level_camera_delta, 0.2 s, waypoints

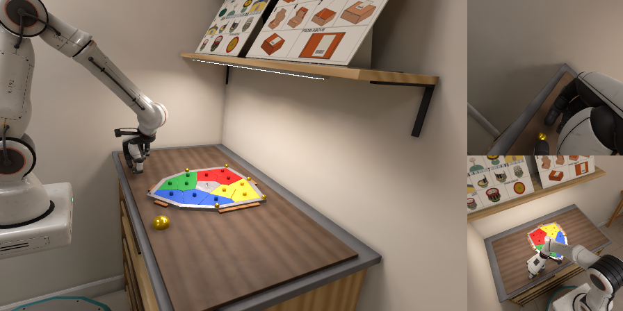R -361 459 1027, -3 100 3, -62 -4 78, 13, tips 24 42 155, 25 91 157, 9 62 106, -14 57 94, -30 56 85. Base. Camera 482, 3 33 94, 100 -9 0

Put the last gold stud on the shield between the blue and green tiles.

R500511501500500500496t500503500i500495500m500500499r500500500l499500500 B500500500
